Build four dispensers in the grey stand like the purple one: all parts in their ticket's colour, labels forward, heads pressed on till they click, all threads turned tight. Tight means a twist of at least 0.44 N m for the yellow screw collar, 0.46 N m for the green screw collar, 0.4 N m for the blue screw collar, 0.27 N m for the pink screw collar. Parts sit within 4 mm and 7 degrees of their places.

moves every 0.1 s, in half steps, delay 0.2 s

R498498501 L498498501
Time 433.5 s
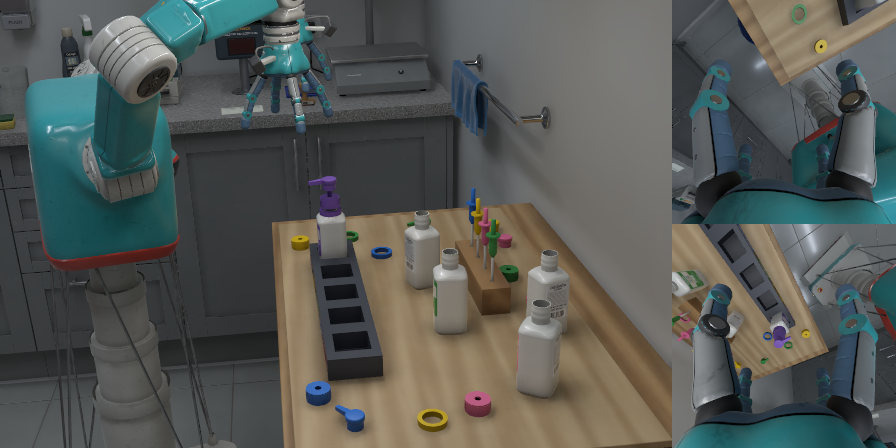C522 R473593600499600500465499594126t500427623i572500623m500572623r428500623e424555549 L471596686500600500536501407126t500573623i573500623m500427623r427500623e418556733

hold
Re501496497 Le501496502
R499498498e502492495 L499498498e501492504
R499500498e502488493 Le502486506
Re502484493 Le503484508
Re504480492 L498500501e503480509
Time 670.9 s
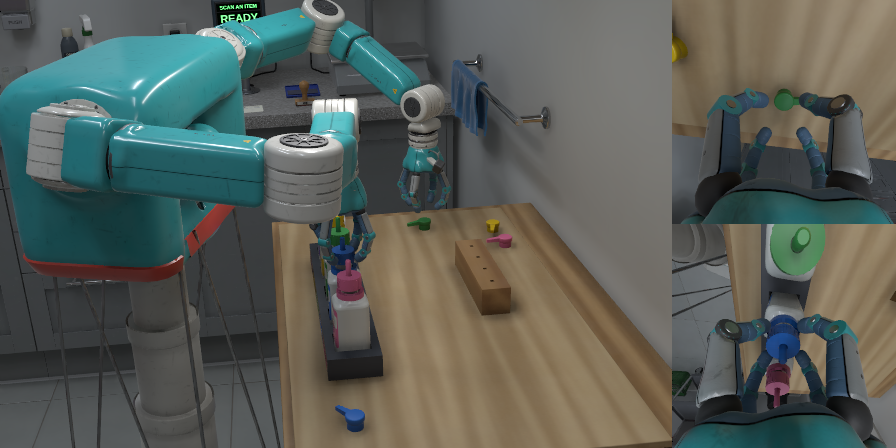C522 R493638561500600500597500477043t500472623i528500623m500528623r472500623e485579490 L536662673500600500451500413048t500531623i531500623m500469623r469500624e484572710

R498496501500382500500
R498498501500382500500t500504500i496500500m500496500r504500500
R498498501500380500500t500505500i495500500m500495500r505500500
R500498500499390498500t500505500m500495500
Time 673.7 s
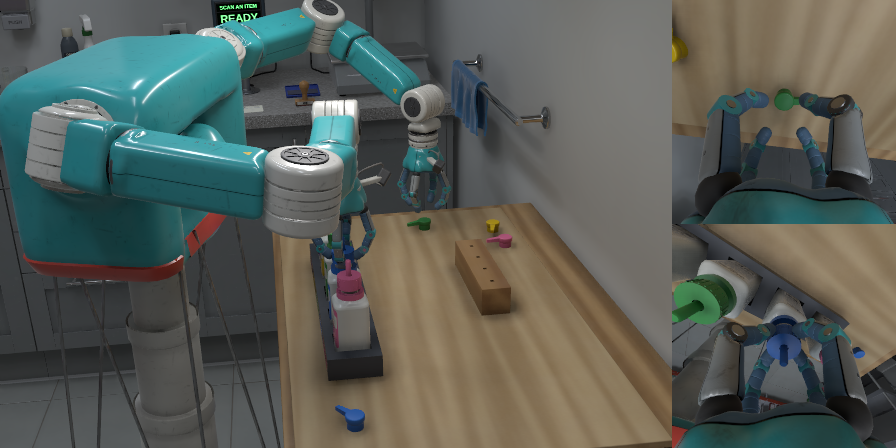C522 R493639562500600500465500406029t500479622i521500622m500521622r479500622e484586489 L536661673500600500451500413048t500531623i531500623m500469623r469500624e484572710

R498498501500620500500
R497498499500618500500
R497498499502618499500
R498498501502618499500
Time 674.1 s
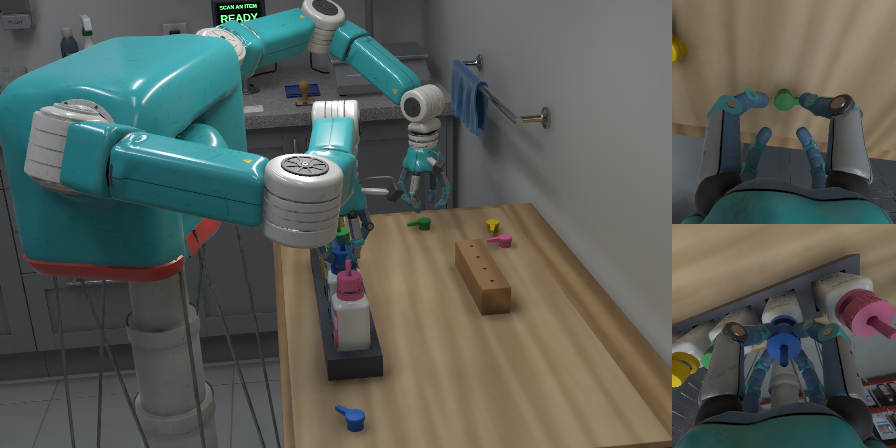C522 R493639562500600500403500477029t500479622i521500622m500521622r479500622e484588490 L536662673500600500451500413048t500531623i531500623m500469623r469500624e484572710

R500498500500620500500
R500498500500620500500t500511495i484500493m500483493r516500493
R497498499500618500500t500504499i494500498m500494498r506500498
R497498499500610500500t500499500i501500500m500501500r499500500
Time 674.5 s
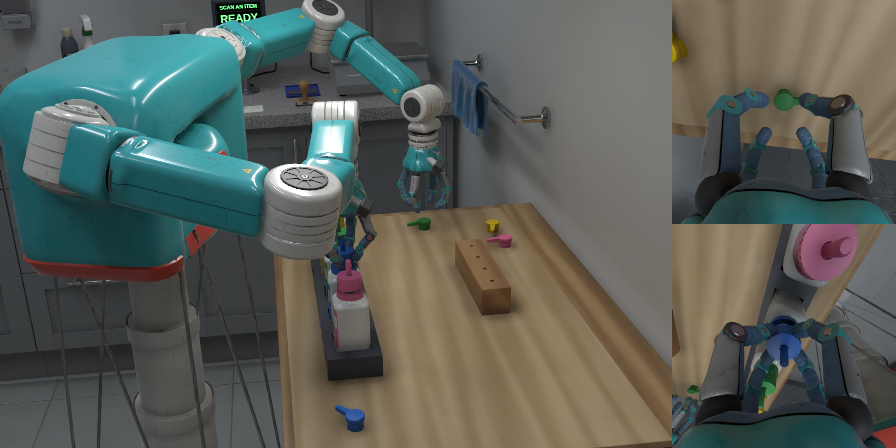C522 R493639562500600500420500560029t500479622i521500622m500521622r479500622e483592490 L536662673500600500451500413048t500531623i531500623m500469623r469500624e484572710

R498498501500570500500t500498500i502500500m500502500r498500500e495520504
R498498501500522500500t500497500i503500500m500503500r497500500
R498498501500478500500t500497500i503500500m500503500r497500500
R498498501500446500500
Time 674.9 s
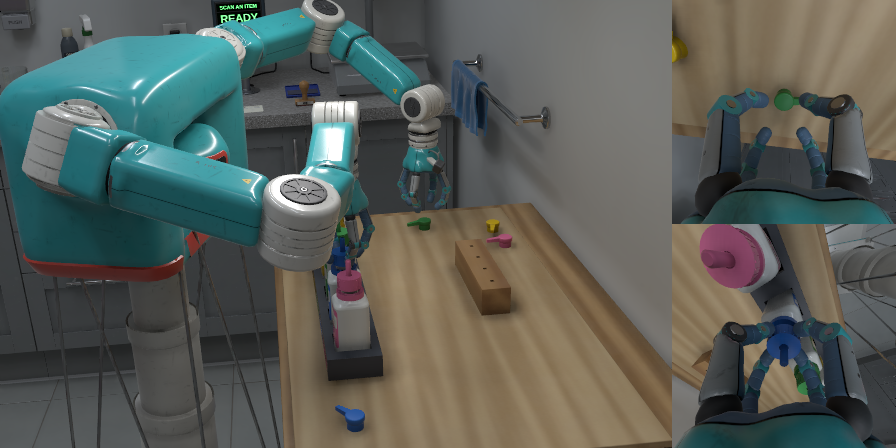C522 R493639562500600500461500592034t500476623i523500623m500524623r476500623e482596491 L536661673500600500451500413048t500531623i531500623m500469623r469500624e484572709

R500496500500416500500t500497500i503500500m500503500r497500500
R500496500499394498500
R498498501499384498500t500498500i502500500m500502500
R496498501500380500500r499500500
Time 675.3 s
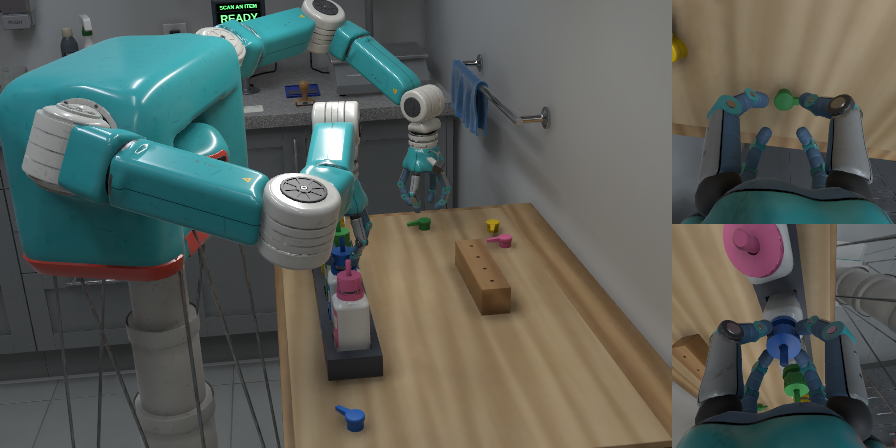C522 R493639562500600500417500556041t500473623i527500623m500527623r473500623e483592490 L536662673500600500451500413048t500531623i531500623m500469623r469500624e484572709

R498496501498380501500i501500500m500501500
R500496500500382500500
R500496500500382500500
R498498501500382500500
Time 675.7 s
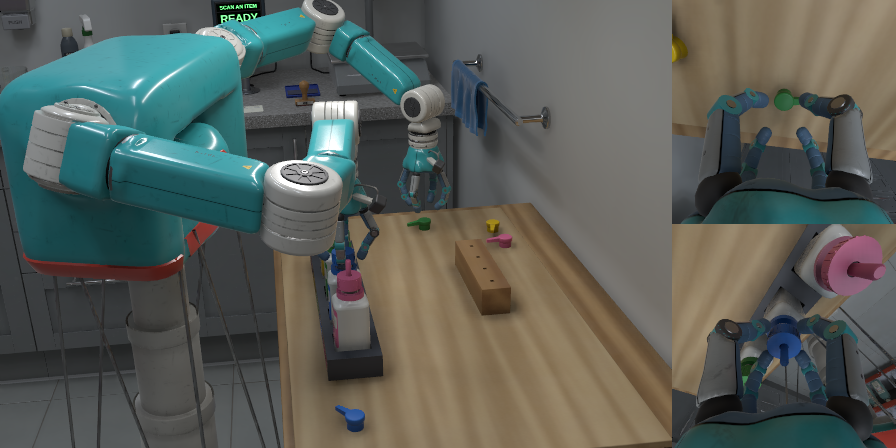C522 R493639562500600500402500483043t500472623i528500623m500528623r472500623e484588490 L536662673500600500451500413048t500531623i531500623m500469623r469500624e484572709

R498498501499382498500
R498498501499380498500
R497498499500380500500
R498496501500382500500r499500500
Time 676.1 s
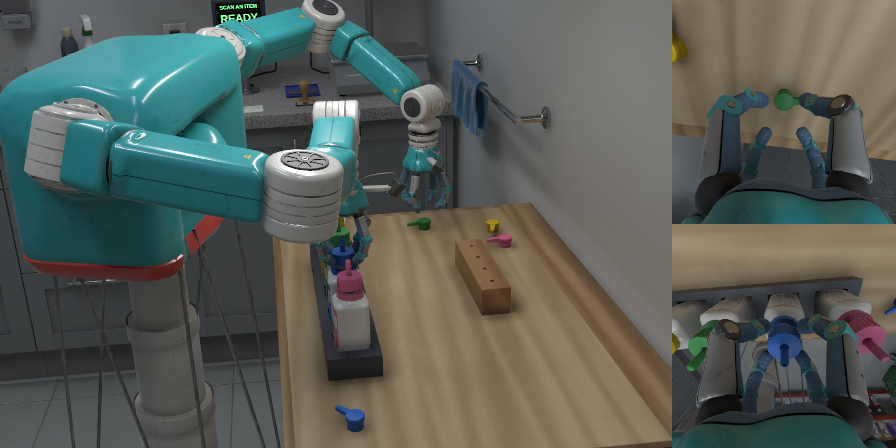C522 R493639562500600500450500413043t500472623i528500623m500528623r472500623e484584490 L536662673500600500451500413048t500531623i531500623m500469623r469500624e484572709

R498496501500382500500
R498498501498382501500
R498498501498382501500
R498496501499380498500
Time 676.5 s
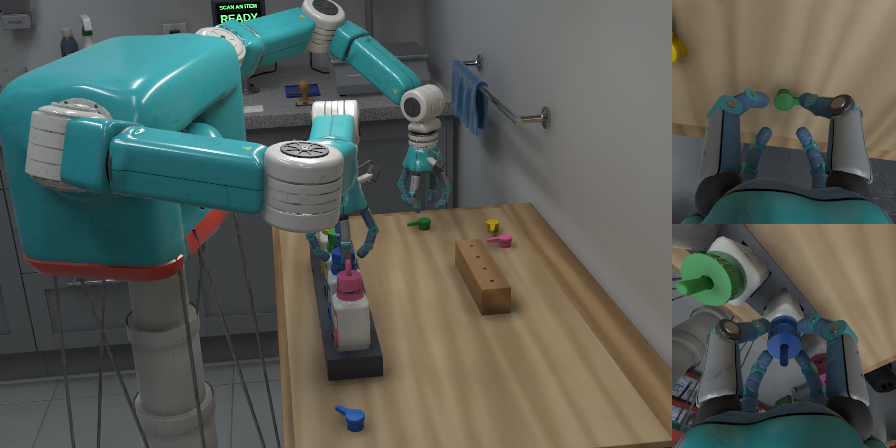C522 R493639562500600500535500406043t500472623i528500623m500528623r471500623e485582490 L536662673500600500451500413048t500531623i531500623m500469623r469500624e484572709

R500496500500380500500
R500498500500382500500
R498498501500382500500
R498498501500382500500
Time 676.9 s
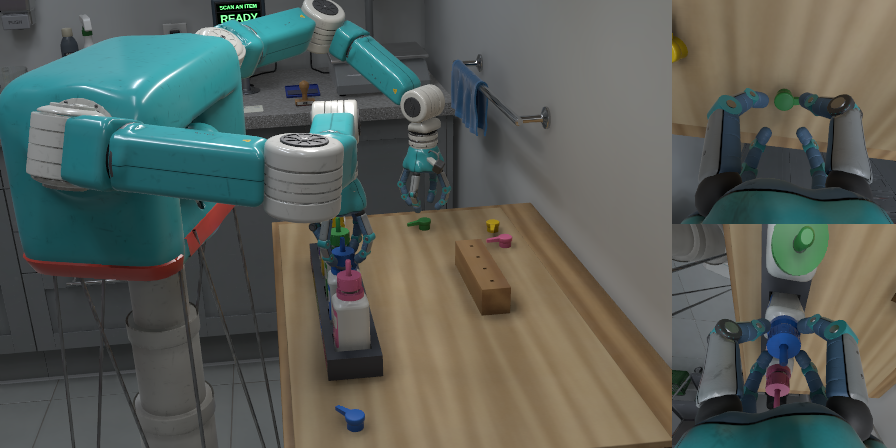C522 R493639562500600500594500467043t500472623i528500623m500528623r471500623e485579490 L536661673500600500451500413048t500531623i531500623m500469623r469500624e484572709

R498498501500382500500
R498498501499382498500t500504500i497500500m500497500r503500500
R498496501499380498500i496500500m500496500r504500500
R498496501497388499500t500504500m500496500
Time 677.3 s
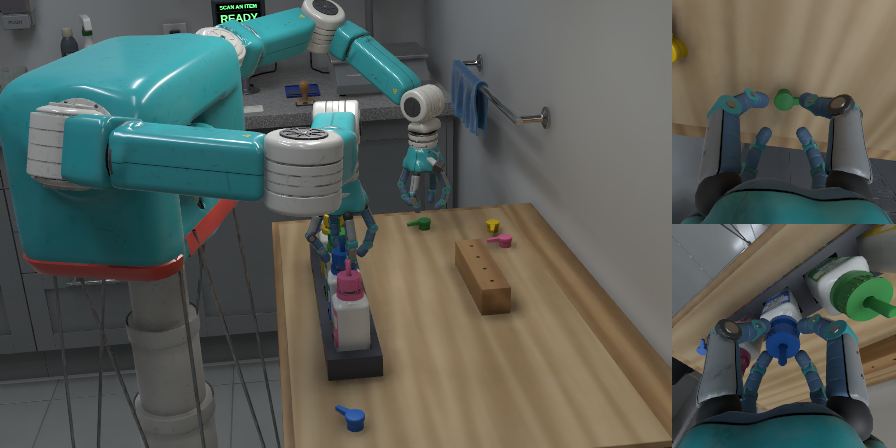C522 R493639562500600500586500551043t500472623i528500623m500528623r471500623e485577490 L536662673500600500451500413048t500531623i531500623m500469623r469500624e484572709

R498498501498430501500t500504500i496500500m500496500r504500500
R498498501500474500500i497500500m500496500r504500500
Rt500505498i492500497m500492497r508500497
Rt500511495i484500493m500483493r516500493
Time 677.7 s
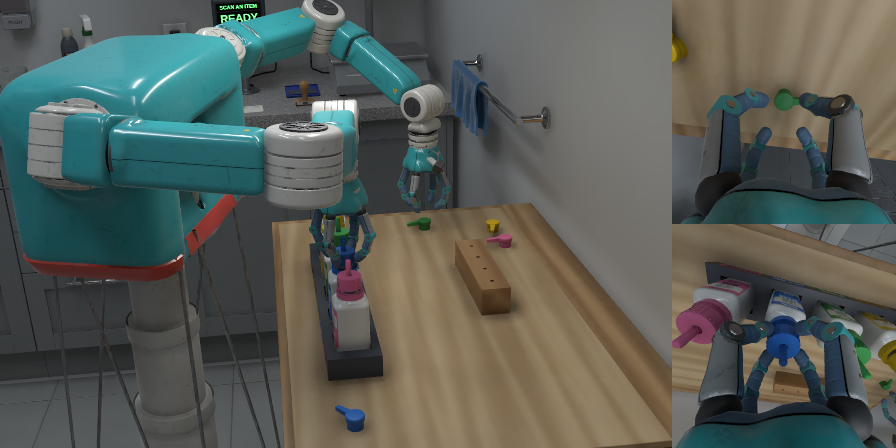C522 R493639562500600500538500592034t500477623i524500623m500524623r475500623e485576490 L536662673500600500451500413048t500531623i531500623m500469623r469500624e484572709

Rt500516491i478500488m500477487r523500488
R498498501500502500500t500517491i477500488m500476487r523500488
R498496501500520500500t500521489i472500483m500470482r529500483
R498496501500546500500t500523486i469500479m500467478r532500479
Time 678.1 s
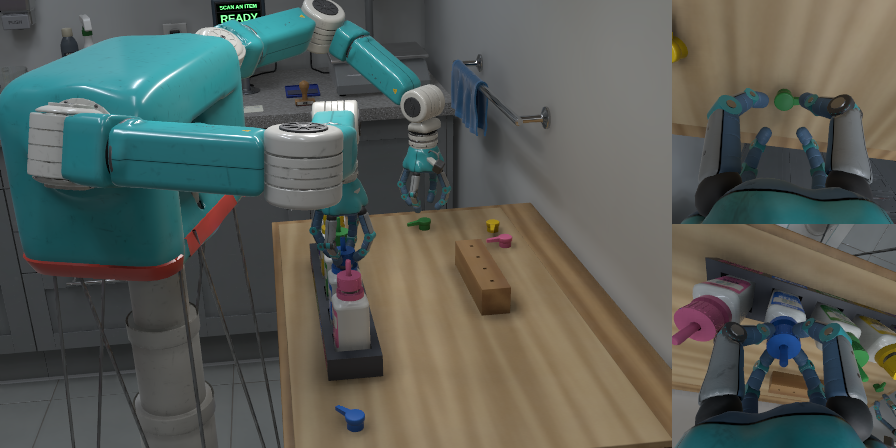C522 R493639562500600500538500592030t500479622i521500622m500522622r478500622e485576490 L536662673500600500451500413048t500531623i531500623m500469623r469500624e484572709

R498498501500574500500t500524486i468500479r533500479e499512498
R499498498500596500500t500523486r532500479
R500498500500606500500
R498498501502610499500
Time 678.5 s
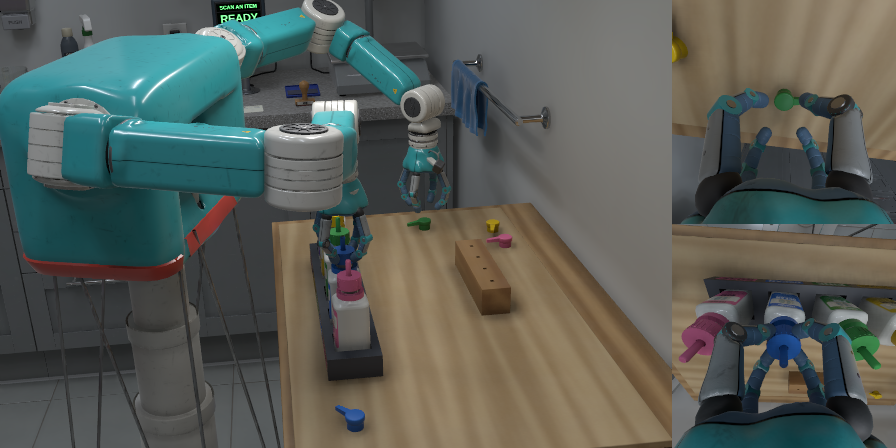C522 R493639562500600500572500570029t500479622i521500621m500521622r478500622e485578490 L536662673500600500451500413048t500531623i531500623m500469623r469500624e484572710

R498498501502610499500
R497498499500610500500
R498498501500612500500
R498496501502612499500
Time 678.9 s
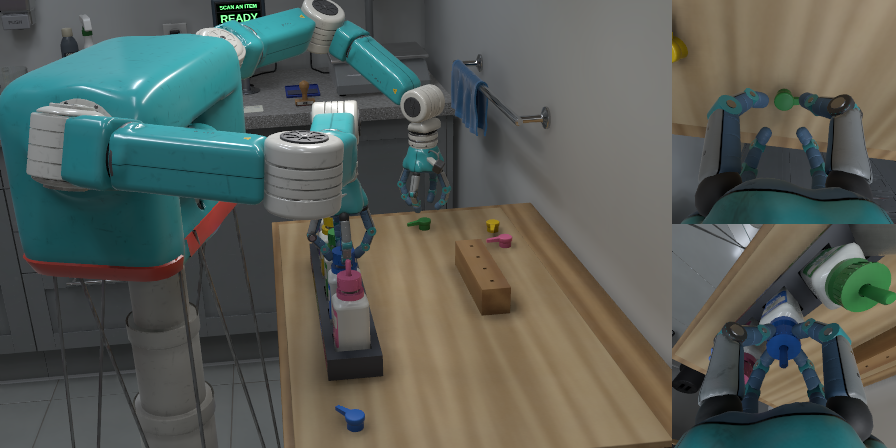C522 R493639562500600500600500497029t500479622i521500621m500521622r478500621e485580490 L536661673500600500451500413048t500531623i531500623m500469623r469500624e484572709

R498496501502610499500
R499498498502610499500
R498498501502610499500
R498498501500610500500t500525484i466500476m500465474r535500475
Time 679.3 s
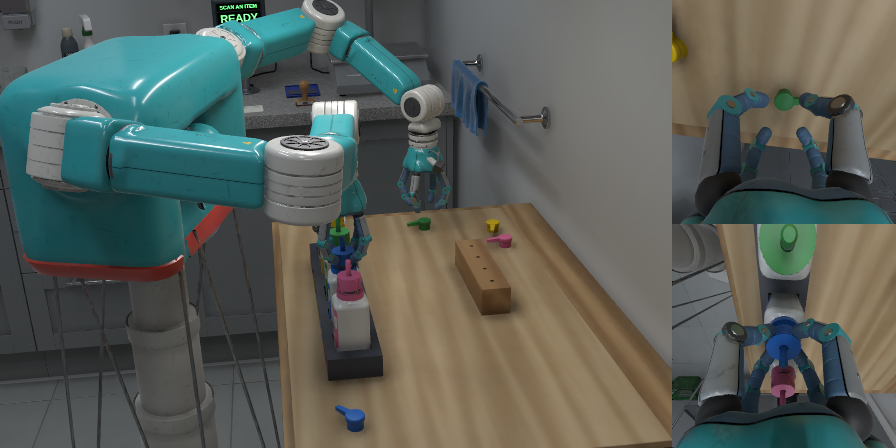C522 R493639562500600500566500425029t500479622i521500621m500521622r478500621e485582490 L536661673500600500451500413048t500531623i531500623m500469623r469500624e484572709

R498498501500610500500t500531478i460500467m500459465r541500466
R498498501502612499500i459500466m500458464r541500465
R498498501502612499500t500531477i459500465
R497498499500608500500r541500465e497520497
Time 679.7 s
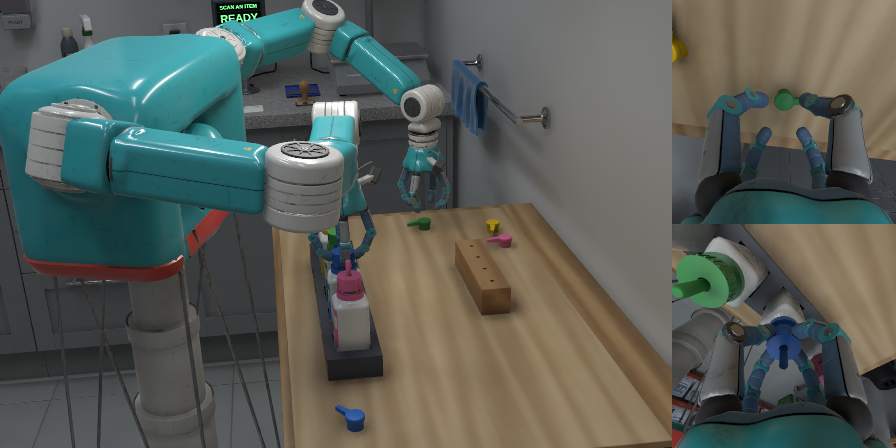C522 R493639562500600500491500400028t500479621i520500621m500521621r479500621e484584490 L536662673500600500451500413048t500531623i531500623m500469623r469500624e484572709

R498498501500580500500
R498498501500548500500
R498496501500534500500
R498496501500534500500
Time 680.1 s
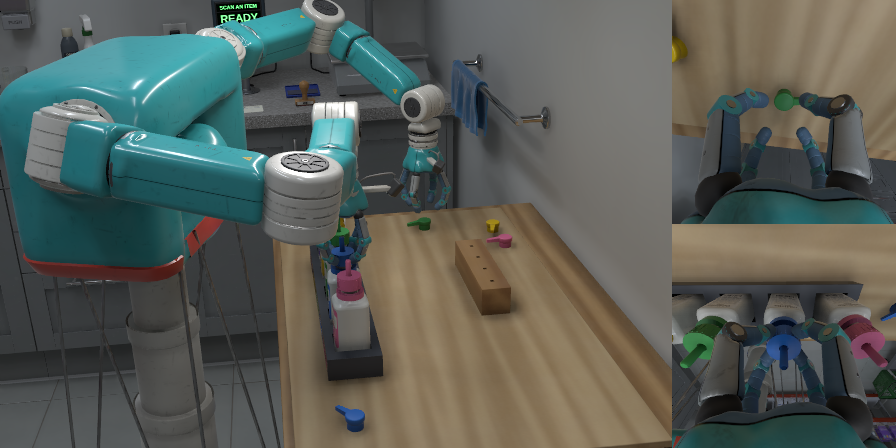C522 R493639562500600500431500428028t500480621i520500621m500521621r479500621e484587490 L536662673500600500451500413048t500531623i531500623m500469623r469500624e484572710

R498496501502538499500
R498498501501540497500
R500498500499540498500
R498498501500540500500
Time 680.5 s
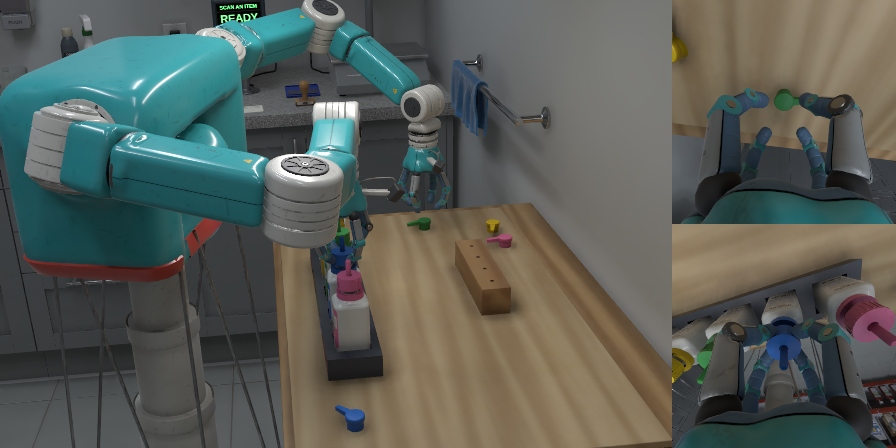C522 R493639562500600500414500449028t500480621i520500621m500521621r479500621e484588489 L536662673500600500451500413048t500531623i531500623m500469623r469500624e484572710

R498498501500540500500
R497498499500540500500
R498498501500540500500
R498496501500540500500
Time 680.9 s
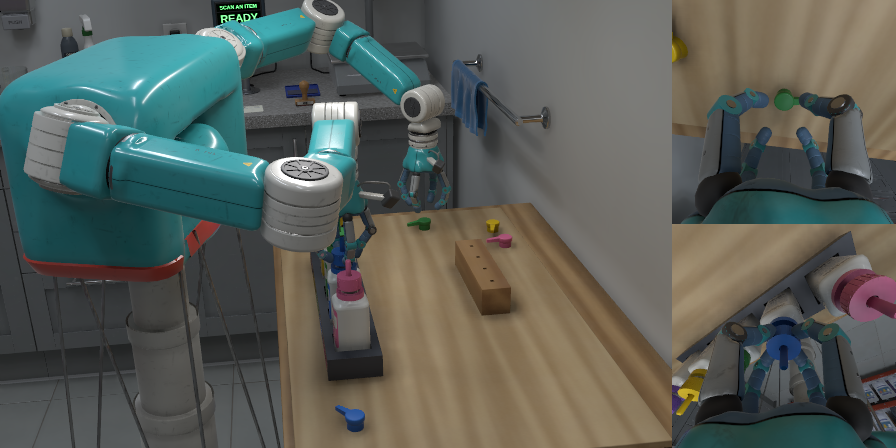C522 R493639562500600500402500479028t500480621i520500621m500521621r479500621e484589490 L536662673500600500451500413048t500531623i531500623m500469623r469500624e484572710

R498496501500532500500
R500498500500524500500
R498498501500496500500
hold
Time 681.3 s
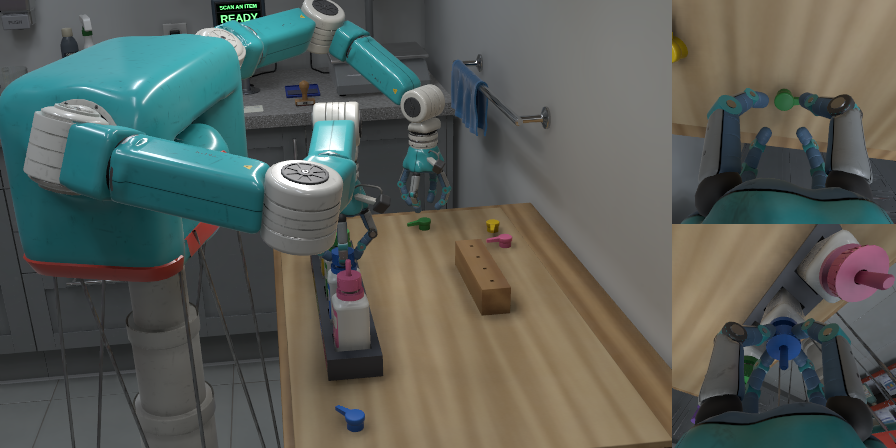C522 R493639562499600500400499499028t500480621i520500621m500521621r479500621e484590490 L536662673500600500451500413048t500531623i531500623m500469623r469500624e484572710

hold
hold
hold
R498496501500490500500t500529480i462500469m500460467r539500468 L498504501
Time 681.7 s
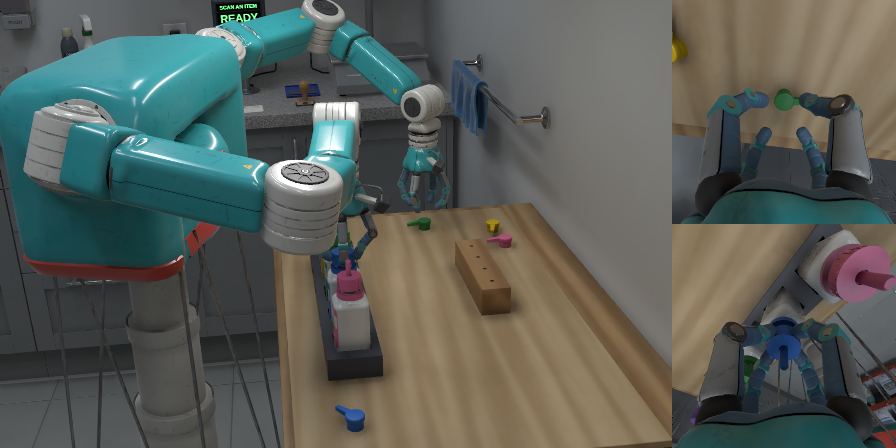C522 R493639562499600500400499495028t500480621i520500621m500521621r479500621e484589490 L536662673500600500451500413048t500531623i531500623m500469623r469500624e484572710

R498496501500480500500t500521488i471500482m500470481r530500481 L499512498500502500500
R498498501500484500500t500508497i489500496m500488496r512500496 L499522498
Rt500499500i500500501m500500501r500500501 L499526498500502500500
Rt500498500i501500500m500501500r498500500 L498528501
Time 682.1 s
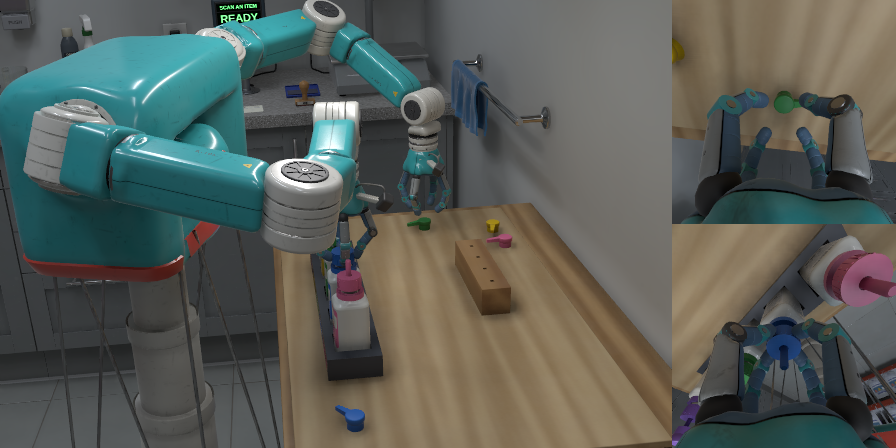C522 R493639562499600500401499486029t500479622i521500622m500521622r478500622e484589490 L536664673500600500450500413048t500531623i531500623m500469623r469500624e485574709

Rt500498499i502500499m500502499r498500499 L498524501t500495500i496500500m500505500r505500500
Rt500497499i503500499m500503499r497500499 L498518501t500488500i489500500m500512500r513500500
Rt500494500i506500500m500506500r495500500 L500510500t500487500i489500501m500512500r513500500
Rt500494501i506500501m500506501r494500501 L500504500t500494499i489500500m500506499r506500499
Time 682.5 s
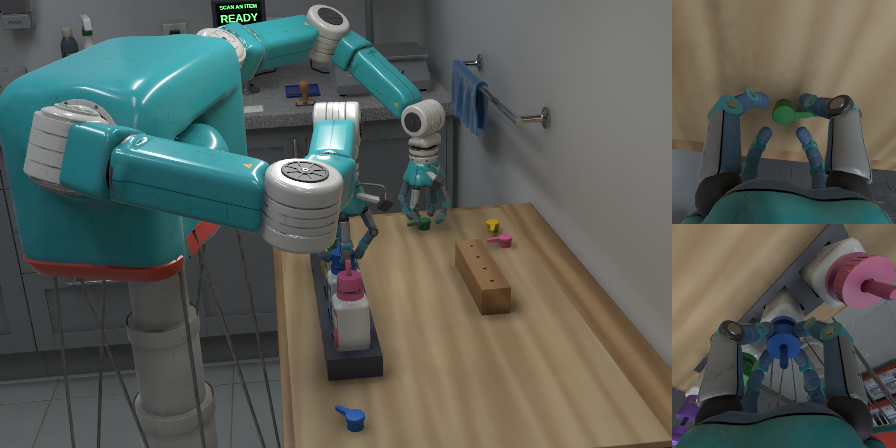C522 R493639562499600500401499485036t500475621i524500622m500525622r475500622e484589490 L536670673500600500450500414035t500523624i526500623m500475624r476500624e486577708

Ri505500501 Lt500496500i494500500m500506500r505500500
Rt500498501 Lt500496499i495500498m500506498r506500498
Rt500499501i502500501 Lt500491496i489500494m500513494r514500494
Lt500488494i484500491m500518491r519500490
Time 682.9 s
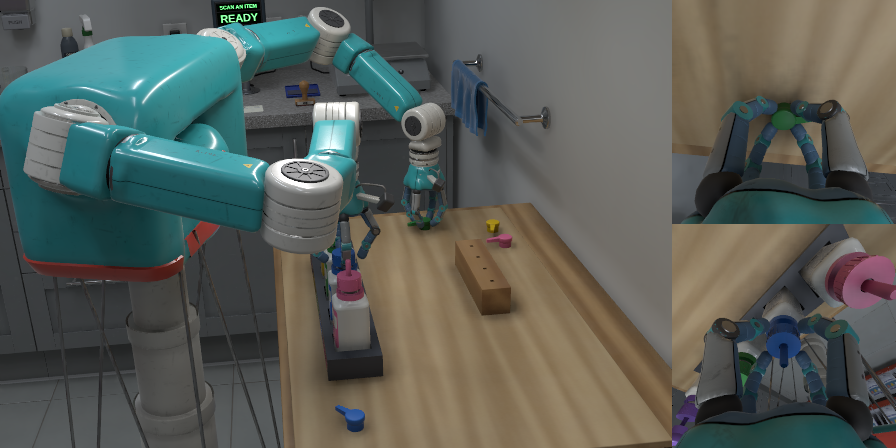C522 R493639562499600500401499485046t500470622i529500622m500530623r470500623e484589490 L536671673500600500450500414024t500518623i519500624m500481624r481500624e486577708

Rm500501500 Li486500493m500515493r516500492
Li486500493m500516492r517500492
Lt500488494i485500492m500517491r518500491
R499494498 L497494499i484500492m500518491r519500490
R497484499 L497484499
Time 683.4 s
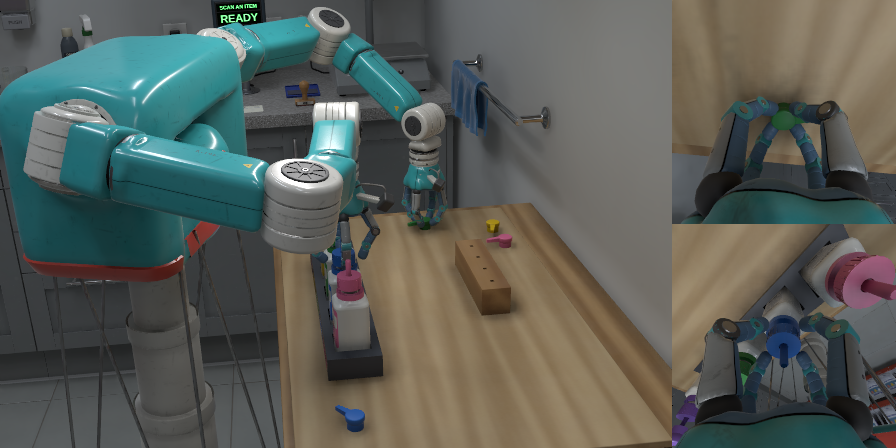C522 R493639562499600500401499485048t500469623i531500623m500531623r470500623e484589490 L536671673500600500450500414022t500517623i518500622m500482623r482500623e486577708

R497470499 L497466499t500487493i483500491m500519490
R498446494 L495440491r520500489
R498428484 L488420479
R499424458501502497500e493442458 L477414460500502500500t500486493i482500491m500520489
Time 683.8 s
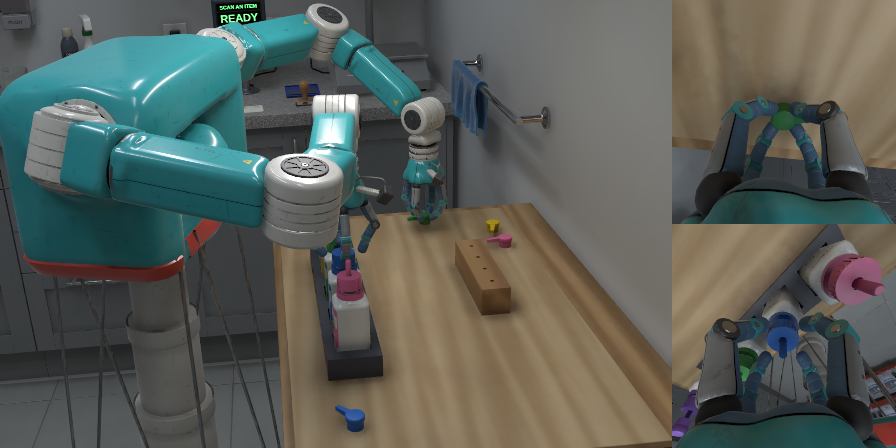C522 R493631561499600500401499485048t500469623i531500623m500531623r470500623e484586489 L535662672500600500450500414022t500517622i518500622m500482623r482500623e485574709

R501434432499504498500e482438432 L468416441500504500500i482500490r521500488
R502458412500508500500e469460420 L461424427500504500500t500486492m500521488e502470495
R503484403500510500500 L458434420500504500500t500485492i481500489r522500487e514476486
R502508399500510500500 L457444416501504502500m500522488e523484481
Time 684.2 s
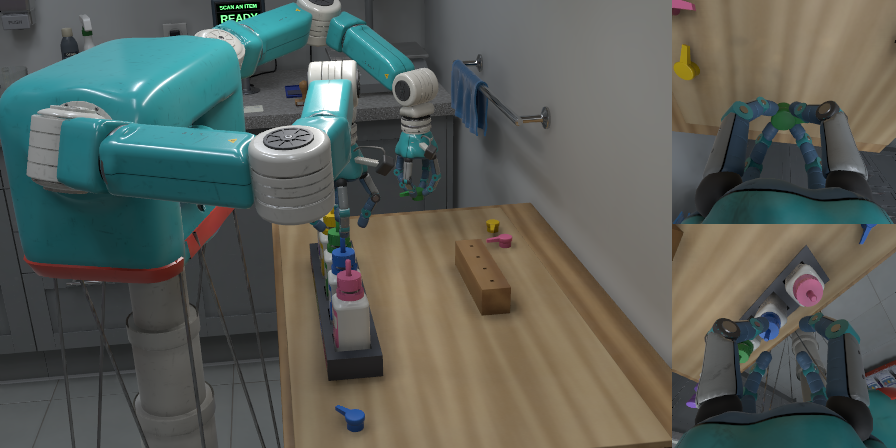C522 R494620548500600500401500489048t500469623i531500623m500531623r470500623e481575477 L530647661501600500448500415021t500517622i517500622m500482622r483500623e483566710

R502524399500510500500 L455450412501504502500e531492474
R503534403500510500500 L455454410500504500500i480500489m501522487r523500486e534492471
R503544409498508501500 L454458408498506501500e541494462
R503554414498508501500 L454462408e548498451
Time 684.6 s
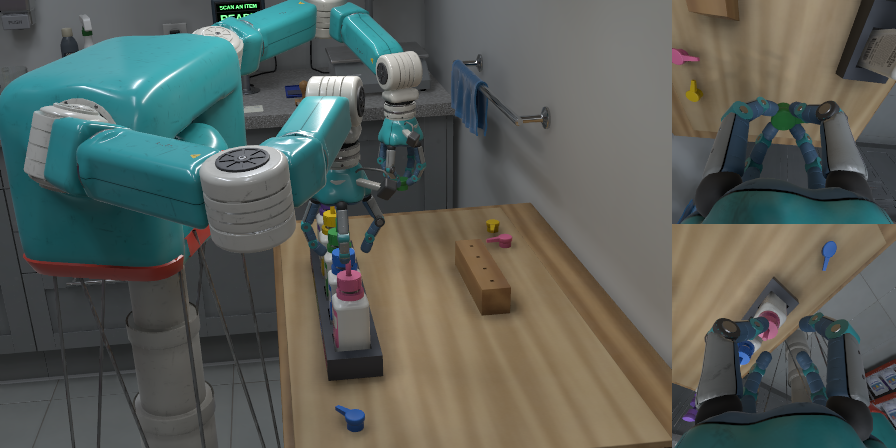C522 R495626524500600501400500497048t500469623i531500623m500531623r470500623e469577459 L519635639500600500445501417021t500517622i517500622m500482622r483500623e489564704

R504560418500508500500 L453464406500504500500e552496445
R502568423500508500500 L451468407500506500500e554494431
R503574431499508498500e450540467 L451468405500506500500
R501580444 L451472405501504502500
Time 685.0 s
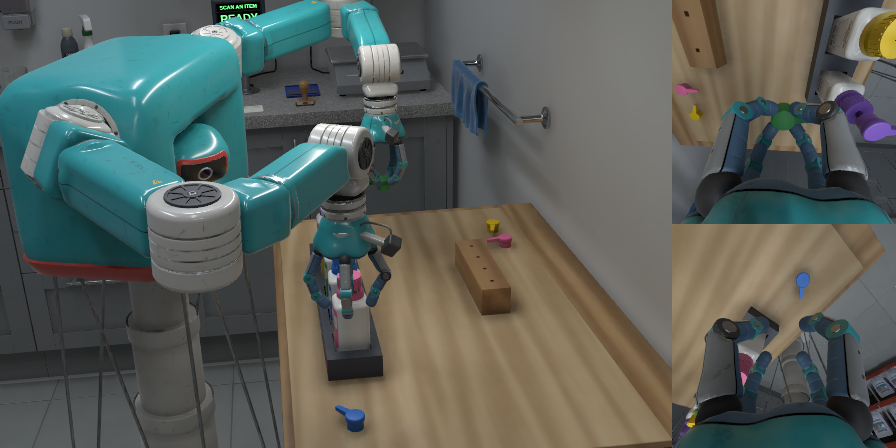C522 R496640507500600500400500503048t500469623i531500623m500531623r470500623e456582448 L509628619501600500441501419021t500517622i517500622m500482622r483500623e500562692

R501584455 L451474405499504503500t500484491m501522487
R502576470498502501500 L453476404498506501500
R500562483 L452478409
R498542494 L458482420500504500500
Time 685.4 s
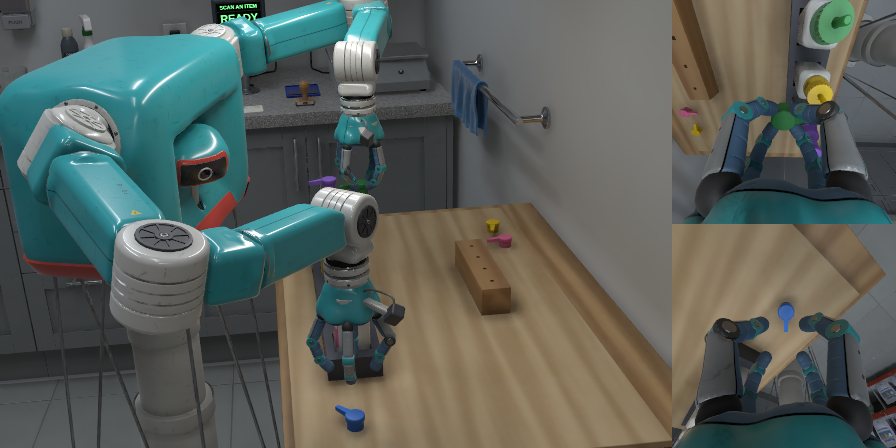C522 R496656499500600500400500505048t500469623i531500623m500531623r470500623e449591445 L500624601500600500439500421021t500517622i517500622m500482622r483500623e510561672

R497524497 L465484434500504500500
R500510500 L475488456
L484494474
L493496488m501523487
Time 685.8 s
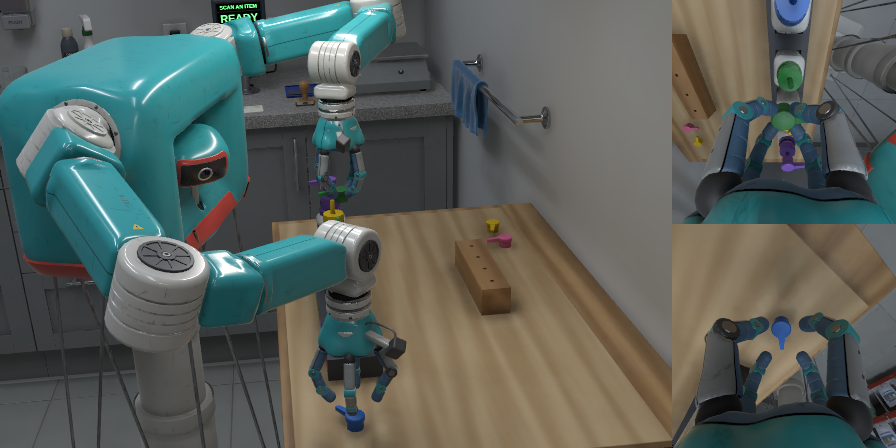C522 R496663498500600500400500505048t500469623i531500623m500531623r470500623e449594445 L493621586500600501437500422021t500517622i517500622m500482622r483500623e514560655

Lm501523487
Lm501523487
Li481500490m501523487
L498500501m501523487
L499506496m501523487
L499514492500502500500m501523487
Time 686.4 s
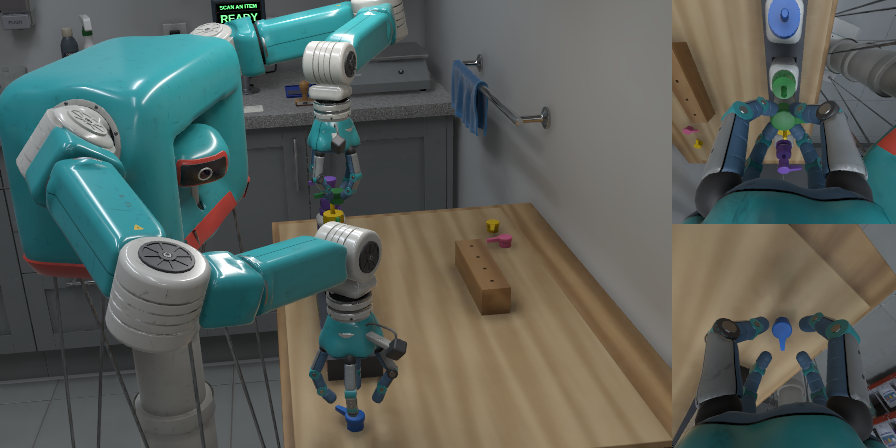C522 R496663498500600500400500505048t500469623i531500623m500531623r470500623e449594445 L492621585500600500437500422021t500517622i517500622m500482622r483500622e514560653

L498522490m502523487
L498524490500502500500m502523487
L498520494m502523487
L499514498499502498500m502523487
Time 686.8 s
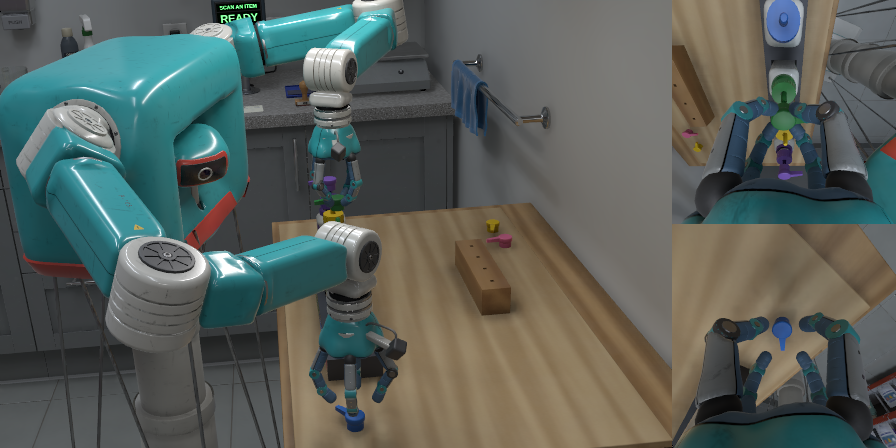C522 R496663498500600500400500505048t500469623i531500623m500531623r470500623e449594445 L492624583500600500436500423021t500517622i517500622m500482622r483500622e515563651

Lm502523487
L498500501500500500500m502523487
L498500501m502523487r523500487
Lm502523487
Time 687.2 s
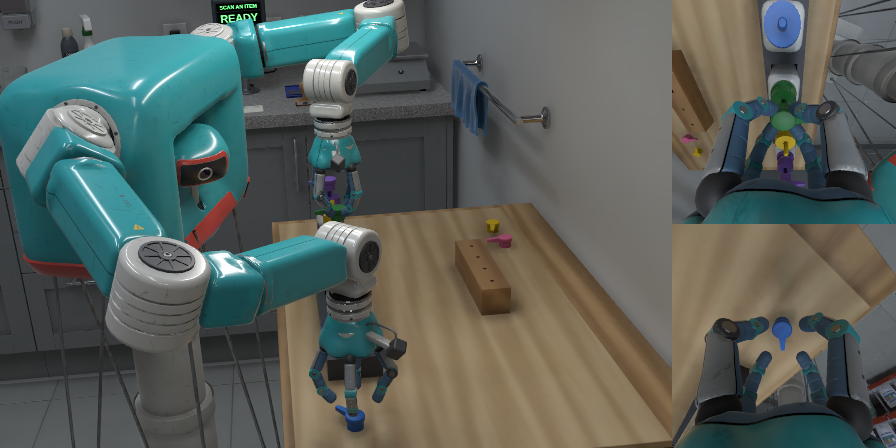C522 R496663498500600500400500505048t500469623i531500623m500531623r470500623e449594445 L492627582500600500436500423021t500517622i517500622m500482622r483500622e515564651

Lt500481488i477500486m502527483r527500483
L498506501t500473481i467500475m502536472r536500471
L498512501t500473480i465500474m501537470r537500469
L498516501m502537470
R498498501 L498518501m502537470r537500470
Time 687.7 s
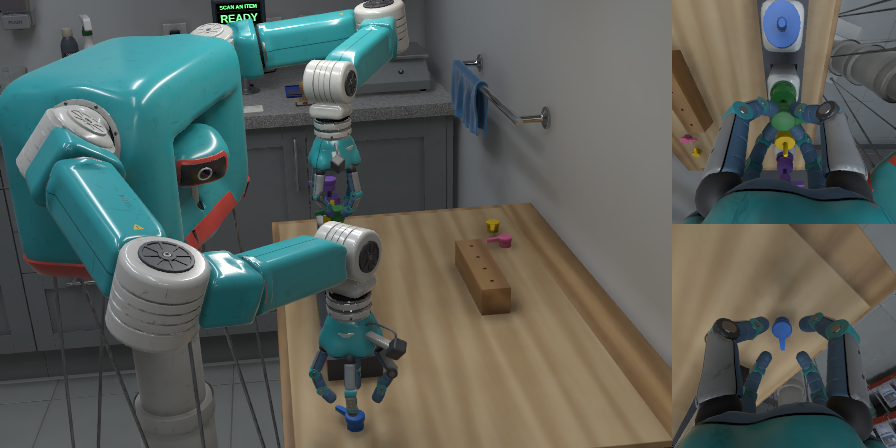C522 R496663498500600500400500505048t500469623i531500623m500531623r470500623e449594445 L492628582500600500436500423020t500516622i517500622m500482622r483500622e515565650

L499522503m502537470
L499526503t500474482i465500472m500537471
hold
hold
